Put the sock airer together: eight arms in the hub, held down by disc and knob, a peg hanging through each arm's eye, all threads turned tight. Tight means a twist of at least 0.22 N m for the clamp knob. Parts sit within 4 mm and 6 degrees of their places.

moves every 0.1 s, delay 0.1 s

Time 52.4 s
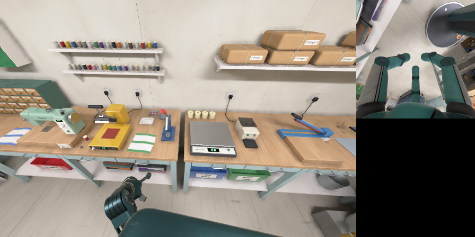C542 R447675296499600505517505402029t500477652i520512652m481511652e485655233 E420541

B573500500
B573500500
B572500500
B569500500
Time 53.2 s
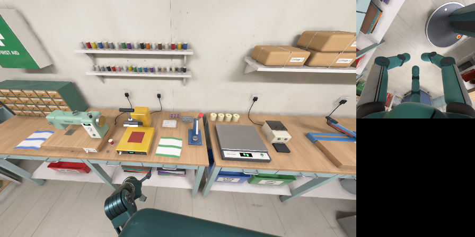C542 R447675296499600505517505402029t500477652i520512652m481511652e485655233 E420541

B559500500
B557500500
B554500500
B551500500
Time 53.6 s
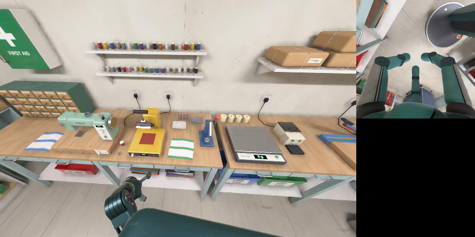C542 R447675296499600505517505402029t500477652i520512652m481511652e488655232 E420541

B548500500
B545500500
B542500500
B539500500
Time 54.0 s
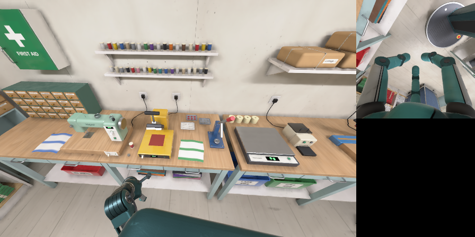C542 R447675296499600505517505402029t500477652i520512652m481511652e485655233 E420541

B536500500
B532500500
B529500500
B525500500
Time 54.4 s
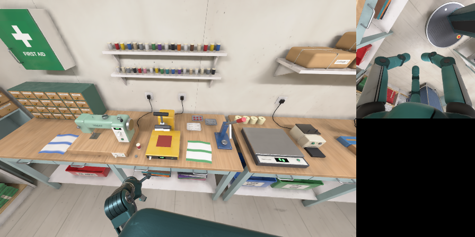C542 R447675296499600505517505402029t500477652i520512652m481511652e487655233 E420541

B522500500
B518500500
B514500500
B511500500
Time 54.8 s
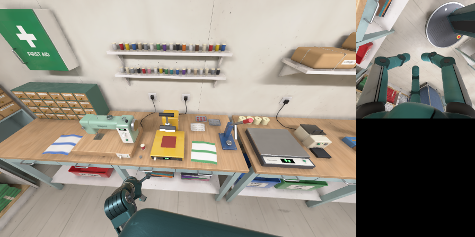C542 R447675296499600505517505402029t500477652i520512652m481511652e485655233 E420541

B507500500
hold
B504500506
B512500518
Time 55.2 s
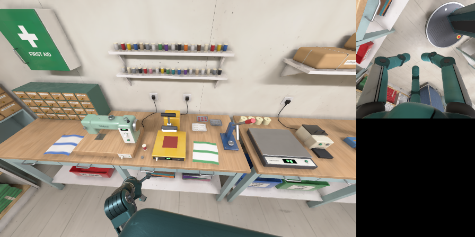C542 R446675296498600505517505402029t500477652i520512652m481511652e484655233 E420541

R499500499 B523500535
R495501500500499499500 B532501549
B539502561
R495501500 B544502569
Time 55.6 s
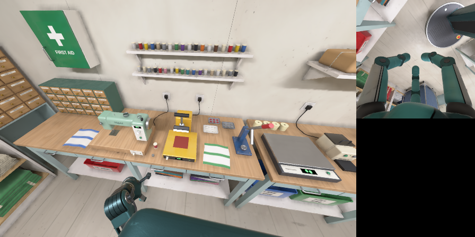C542 R446675296499600505518505402029t500477652i520512652m481511652e484655233 E420541

B547503572
R501499498 B547503573
B544503568
B540502561
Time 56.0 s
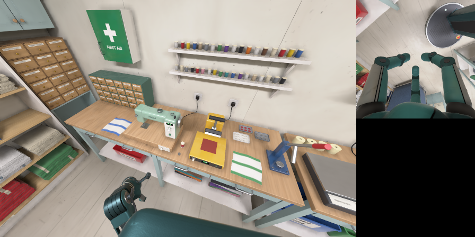C542 R446675296499600505518505402029t500477652i520512652m481511652e485655233 E420541

B534502551
B525501539
B515501524
R504499500
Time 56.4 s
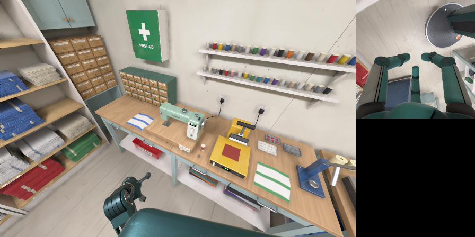C542 R447675296499600505518505402029t500477652i520512652m481511652e486655233 E420541

R505499500
hold
hold
hold
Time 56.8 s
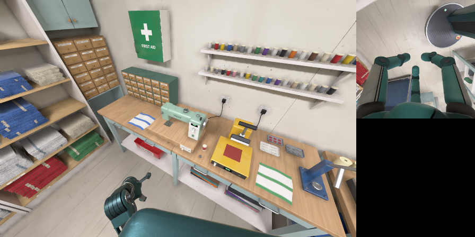C542 R446674296499600505518505402029t500477652i520512652m481511652e484655233 E420541

hold
hold
hold
hold
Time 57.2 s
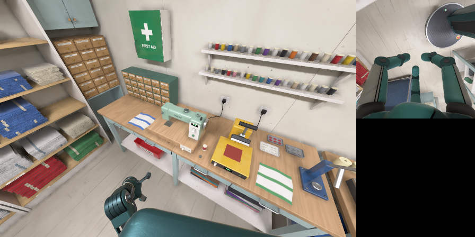C542 R447675296499600505518505402029t500477652i520512652m481511652e485655233 E420541

E506500
E520501
E541501
E565502
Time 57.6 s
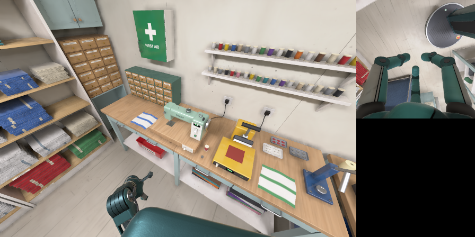C542 R451675300499600505511505401029t500477652i520512652m481511652e485655234 E424541

E589503
E612504
E632504
E649504
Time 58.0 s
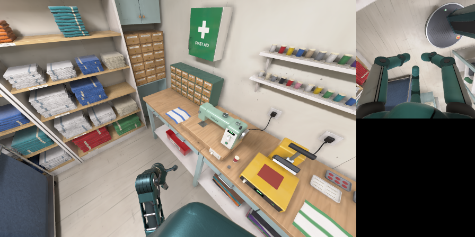C543 R486674313501600505468505405029t500477652i520512652m481511652e489654240 E449542

E663505
E675505
E682506
E685506
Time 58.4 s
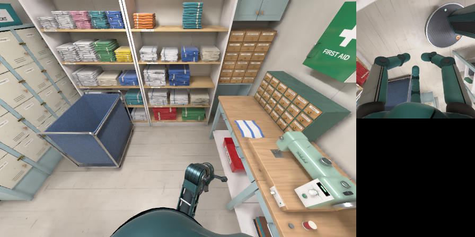C544 R538674305504600503419505442029t500477652i520512652m481511652e497654243 E485543

E684506
E680505
E672505
E660504
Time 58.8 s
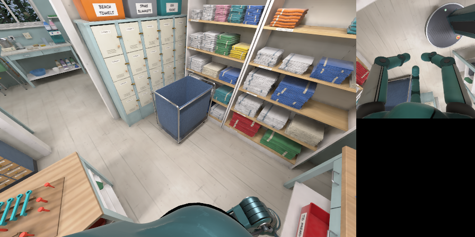C546 R583673247505600499404505526029t500477652i520512652m481511652e510653240 E535545

E645504
E626504
E605503
E582503
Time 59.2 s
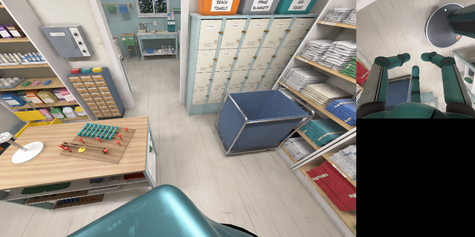C547 R579673198504600496433505574029t500477652i520512652m481511652e514653232 E568546

E557502
E533501
hold
hold
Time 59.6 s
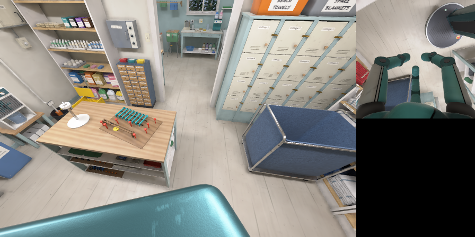C547 R572673184503600495449505586029t500477652i520512652m481511652e514653229 E579546

hold
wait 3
B500500501
B500500507
B500500519
